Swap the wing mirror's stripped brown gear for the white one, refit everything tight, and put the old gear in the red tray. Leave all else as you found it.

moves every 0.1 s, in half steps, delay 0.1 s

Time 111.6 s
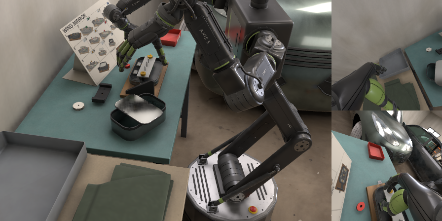C539 R463712630499600500587501549028t515527623i524570625m506570624r490541565l479539559e505643650 L485632459501600500600499508096t515512623i521394624m504394625r487393622l472396602e552640438

R543502503499610498500t500495501
R542500501499610498500
R542500501500610500500
R542500501500608500500
R540502502500602500500
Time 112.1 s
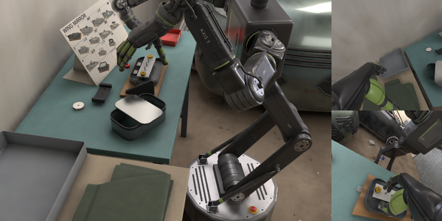C539 R473712630500600501588501452033t515523624i524571626m506571625r490541566l479539560e515646668 L485632460501600500600499508096t515512623i521394624m504394625r487393622l472396602e552640438

R531510501498584501500
R524520500498562501500
R515522500498536501500
R506518499500514500500
R502512499500504500500
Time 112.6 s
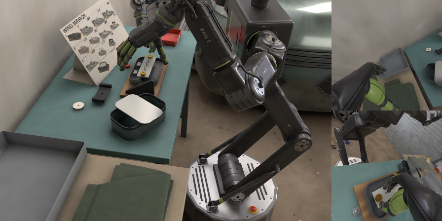C539 R480716630500600500539500408033t515523624i524571626m506571625r490541566l479539560e532648683 L485631460501600500600499508096t515512623i521394624m504394625r487393622l472396602e552640438

R502506499
R503502501
hold
hold
hold
